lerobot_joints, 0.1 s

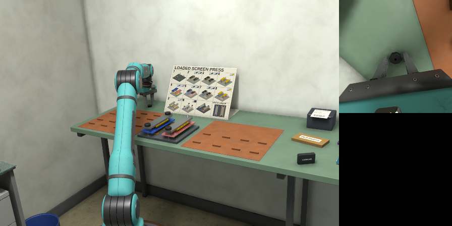R joints -8 37 63 0 79 -46, 1001 133 15, 0 0 -100, -82 58 0, 42. Base. Camera -1101 -532 683, 92 23 -32, 22 -97 -7
{"j1.pos": -8.1, "j2.pos": 37.5, "j3.pos": 63.2, "j4.pos": -0.2, "j5.pos": 78.8, "j6.pos": -46.5, "grip.pos": 38, "forward.pos": 0.0, "left.pos": 0.0, "turn_left.pos": 0.0}

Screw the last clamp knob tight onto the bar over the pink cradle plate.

{"j1.pos": -8.1, "j2.pos": 37.5, "j3.pos": 63.2, "j4.pos": -0.3, "j5.pos": 78.9, "j6.pos": -46.5, "grip.pos": 23, "forward.pos": -0.1, "left.pos": 0.0, "turn_left.pos": 0.0}
